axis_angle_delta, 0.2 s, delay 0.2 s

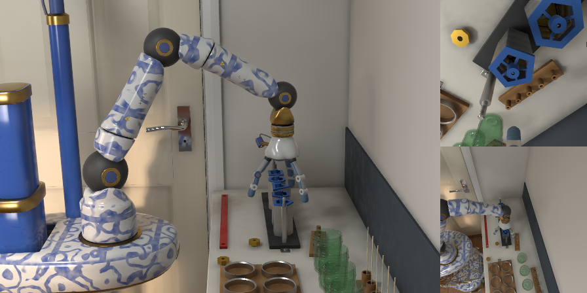R 506 84 133, -1 -2 -100, 99 14 -1, 142, tips 0 -83 146, 70 41 147, -70 41 147. Base. Camera 361 -1640 720, -1 97 -26, 100 0 -3

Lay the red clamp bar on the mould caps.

position: 0.0 0.0 0.5; thumb: 0.0 0.3 0.0; index: -0.1 -0.1 0.0; middle: 0.2 -0.1 0.0
base: 0.0 0.0 0.0
